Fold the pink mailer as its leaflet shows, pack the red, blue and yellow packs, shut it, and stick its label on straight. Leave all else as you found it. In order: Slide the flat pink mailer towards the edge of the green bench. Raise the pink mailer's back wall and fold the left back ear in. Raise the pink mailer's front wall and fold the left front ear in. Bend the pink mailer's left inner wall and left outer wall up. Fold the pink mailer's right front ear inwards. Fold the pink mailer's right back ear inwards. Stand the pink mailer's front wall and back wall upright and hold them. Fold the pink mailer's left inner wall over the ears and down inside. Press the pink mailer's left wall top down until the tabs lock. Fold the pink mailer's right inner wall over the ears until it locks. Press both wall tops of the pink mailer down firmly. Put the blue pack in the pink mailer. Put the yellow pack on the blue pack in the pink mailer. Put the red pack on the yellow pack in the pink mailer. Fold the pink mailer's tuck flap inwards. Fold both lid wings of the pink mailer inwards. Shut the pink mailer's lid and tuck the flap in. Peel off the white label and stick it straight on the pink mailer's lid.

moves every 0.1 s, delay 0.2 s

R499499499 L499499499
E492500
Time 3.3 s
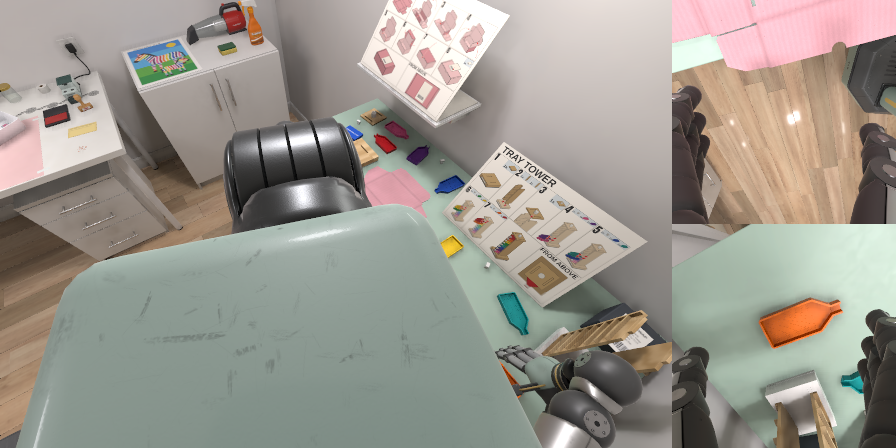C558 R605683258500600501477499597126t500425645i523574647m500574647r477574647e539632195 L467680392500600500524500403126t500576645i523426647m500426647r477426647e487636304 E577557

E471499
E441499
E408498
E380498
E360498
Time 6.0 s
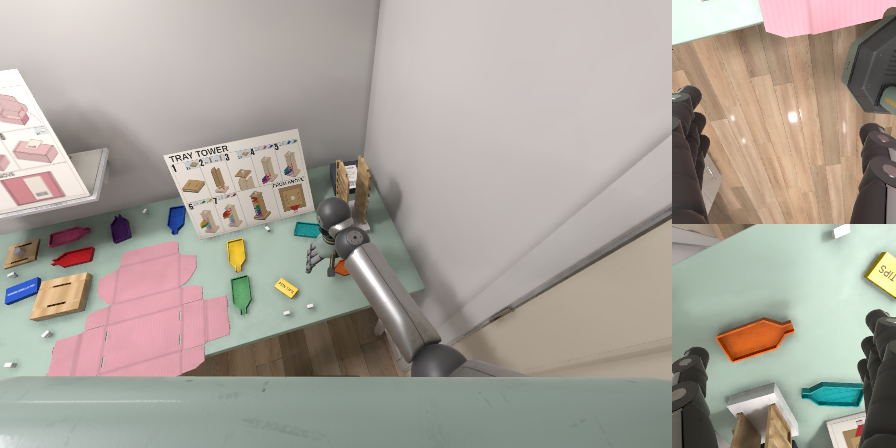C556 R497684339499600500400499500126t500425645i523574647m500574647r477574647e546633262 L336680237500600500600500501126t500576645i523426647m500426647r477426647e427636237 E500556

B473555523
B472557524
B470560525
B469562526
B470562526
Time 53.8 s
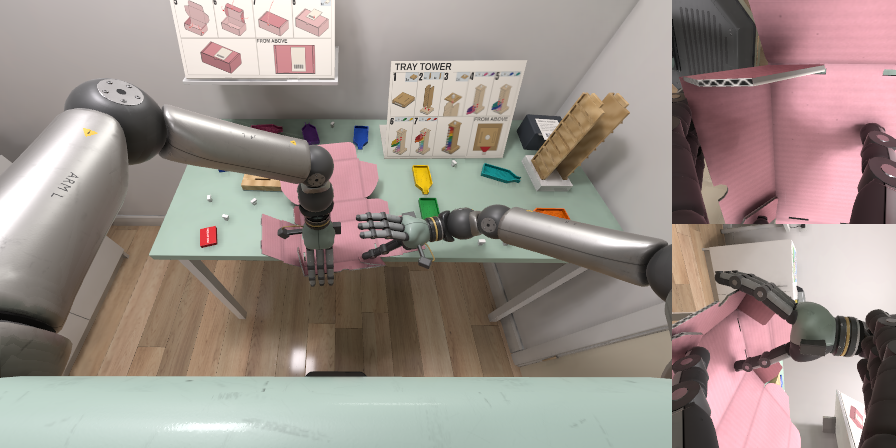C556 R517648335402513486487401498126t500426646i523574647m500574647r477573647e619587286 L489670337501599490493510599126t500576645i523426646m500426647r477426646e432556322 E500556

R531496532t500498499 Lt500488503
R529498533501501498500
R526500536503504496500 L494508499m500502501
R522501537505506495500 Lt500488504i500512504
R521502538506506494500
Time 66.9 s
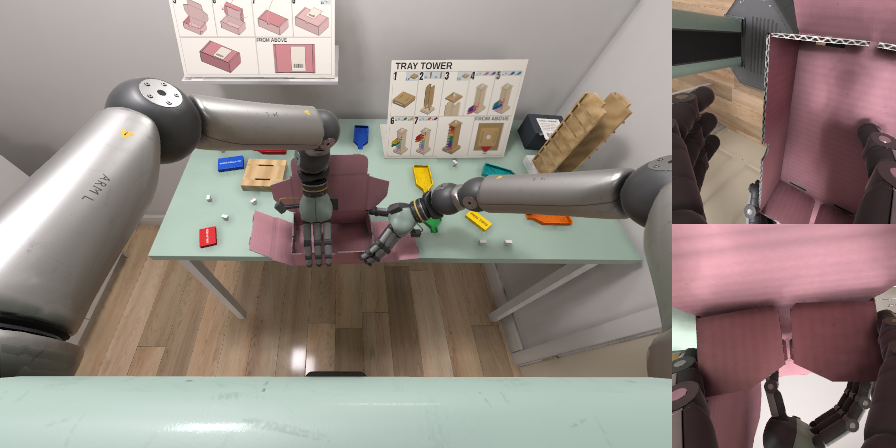C556 R518666352419558493506497400126t500423644i523577646m500581643r477579644e606569304 L487658339502591458493542590117t500571645i523437647m500437647r477437647e443555321 E500556

Rt500510504i500492503 L488467498514481502500t500492500i500511500m500511500r500511500
Rt500512504i500491503 L483475500509477500500t500493500i500511500m500512500r500512500
Rt500513505 L480483502502474498500t500492500i500511500m500512500r500512500
Rt500514505 L479489504497473496500t500491500i500511500m500512500r500512500
Rt500515505i500490503 L478492504495473495500t500490500i500511500m500512500r500512500
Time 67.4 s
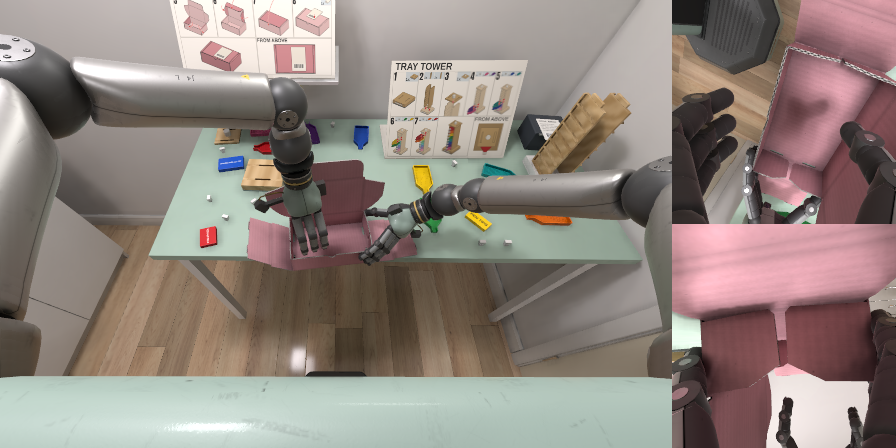C556 R518666352418558494506498400126t500425645i523575647m500579644r477578644e606569305 L481640339510598483458520589084t500557645i523454647m500455647r477455647e413543317 E500556

Rt500517505i500489503r500496502 L477492504494473494500t500490500i500512500m500511500r500511500e464505484
Rt500518506m500497502 L476492503495473494500t500490500i500505500m500505500r500505500
Rt500519506i500488504r500495502 L476492503495473495500t500490500i500505500m500504500r500505500
L477492503495473495500t500490500i500503500
Rt500521505 L477493503495474494500t500490500m500502500r500502500
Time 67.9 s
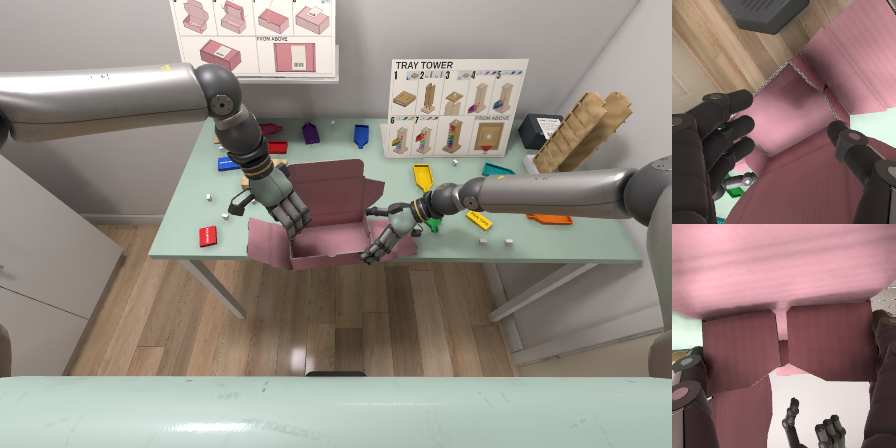C556 R518666352418558494506498400126t500427646i523575646m500581644r477579644e607569305 L469635341529594484423533554059t500544645i523466647m500467647r477467647e393546307 E500556

Rt500522506i500486505 L475495503495474494500t500498500m500502500r500502500
Rt500523506i500485505 L471501503496477492500t500492498i500506499m500506499r500505499
L463508504497483489500t500498500i500501500m500501500r500501500
Rt500525506i500483505r500493503 L457515504498488486500t500498500i500501500
L455518505499489485500t500498500i500498500r500498500
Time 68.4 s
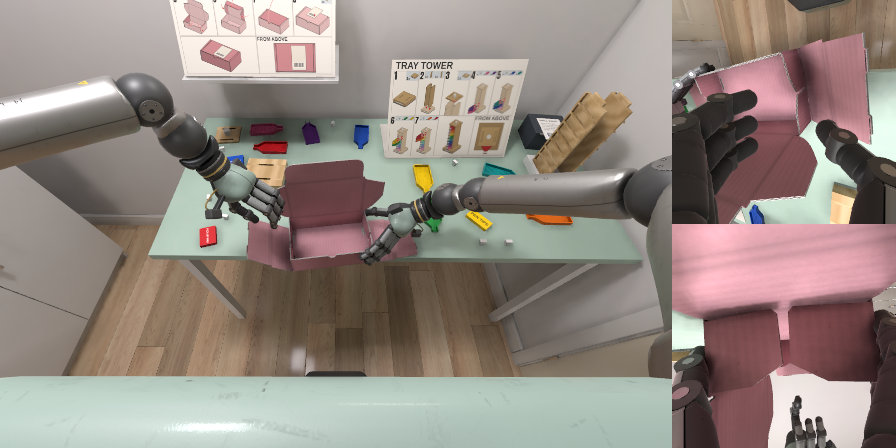C556 R518666352418558494506498400126t500428646i523576646m500582643r477580644e607569305 L453634344548587493414549514045t500534645i523471647m500472646r477472646e374552292 E500556

Rt500526506i500482506 L454519504499489485500
Rt500527506i500481506 L456518504499490486500m500499500r500499500
L464515503499491488500
L480509501t500499500
hold
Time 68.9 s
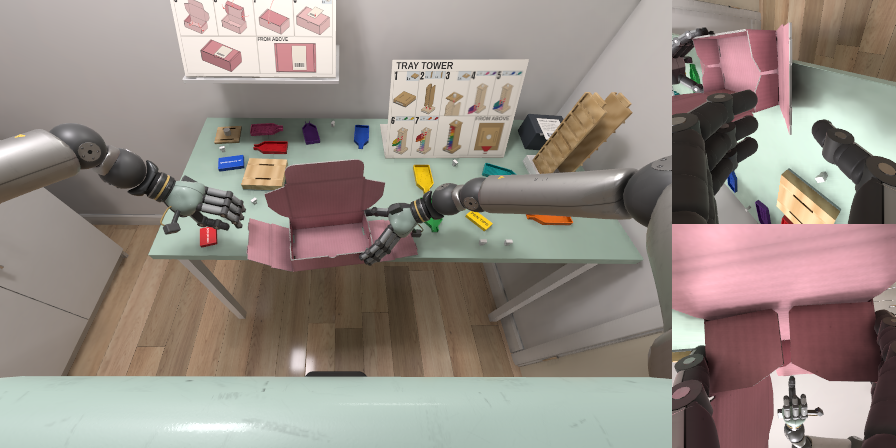C556 R518666352419558494506498400126t500429647i523577645m500583643r477580643e607569305 L430644347570572502428570497046t500533645i523470647m500470647r477470646e365560276 E500556

L502499499
Ri500479507m500494503
hold
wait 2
Rr500494503 L501498499
hold
